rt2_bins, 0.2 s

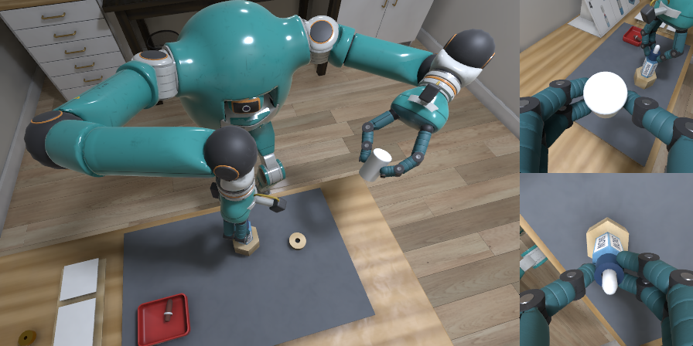R 520 -149 970, 0 0 -100, 83 -55 0, 17, tips 0 -17 145, 12 17 146, -12 17 146. L 551 102 1096, 35 -79 -51, -92 -40 0, 25, tips 0 22 145, 12 -20 146, -12 -21 146. Base. Camera 744 -187 1496, -52 18 -84, 35 94 -1

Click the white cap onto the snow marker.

0 129 129 128 129 128 44 251 128 128 128 128 128 128 128 128 128 128 128 128 128 128 128 235 128 128 128 128 128 128 128 128 128 128 128 128
